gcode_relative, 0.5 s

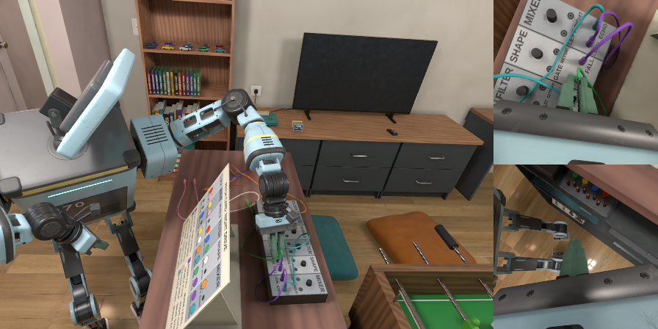R 284 9 61, -17 50 -85, 95 31 0, 0. L 576 437 71, 44 -13 -89, -31 -95 -2, 8. Base. Camera 1005 -9 781, -68 48 -55, 54 84 7

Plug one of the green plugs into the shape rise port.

T1 G91 G1 X0.0 Y0.0 Z0.0 A0.0 B0.0 C0.0 S0.3
T2 G91 G1 X-2.2 Y0.9 Z-9.0 A-0.4 B-1.0 C0.4 S0.0
